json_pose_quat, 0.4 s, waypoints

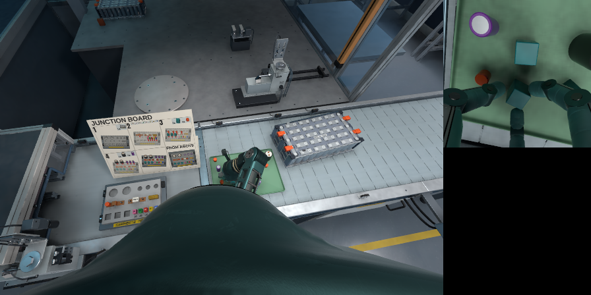R 388 -78 36, 0 0 -100, -14 -99 0, 35, tips 0 -26 152, 22 13 152, -22 13 153. Base. Camera 96 -5 855, 50 -4 -87, -8 -100 0
{"arm": {"position": [0.388, -0.078, 0.036], "rotation": [0.001, -0.998, 0.069, 0.000], "gripper": 0.035, "thumb": [0.000, -0.026, 0.152], "index": [0.022, 0.013, 0.152], "middle": [-0.022, 0.013, 0.153]}, "base": [0.000, 0.000, 0.000]}

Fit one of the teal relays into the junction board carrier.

{"arm": {"gripper": 0.011, "thumb": [0.000, -0.019, 0.152], "index": [0.018, 0.010, 0.152], "middle": [-0.016, 0.009, 0.153]}}
